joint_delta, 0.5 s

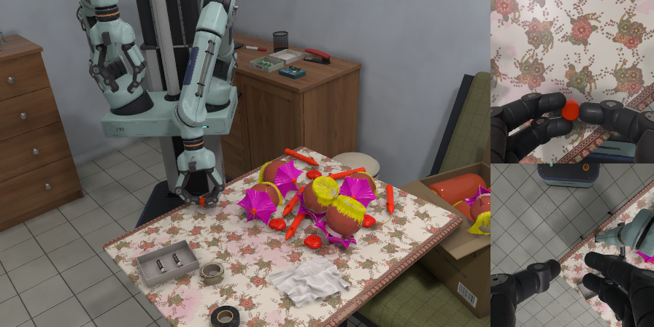R joints -38 54 -11 28 -61 139 -114, 624 56 1131, 0 0 -100, 0 100 0, 28, tips 0 -26 176, 15 25 178, -15 25 178. L joints -6 40 -6 106 -52 33 127, 638 232 744, 21 6 -98, 14 -99 -3, 9, tips 0 18 158, 15 -16 160, -15 -10 159. Torso joints 393. Camera 1801 545 1562, -86 -13 -50, -10 99 -8

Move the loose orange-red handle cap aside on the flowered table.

R500500500500500500500501t500500500i500500500m500500500 L497520486504496471523491t500495498i500507497m500502499
